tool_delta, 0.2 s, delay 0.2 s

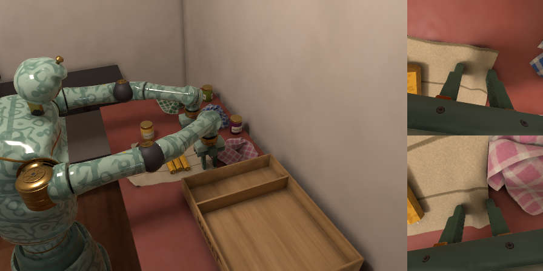R 16 892 997, 1 100 -1, 93 -1 36, 34. L -51 892 1180, 1 100 0, 94 -1 35, 36. Base. Camera 906, 0 60 80, 100 1 0

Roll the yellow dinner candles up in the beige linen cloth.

R500496503500500500494 L500496502500500500494 B500500500
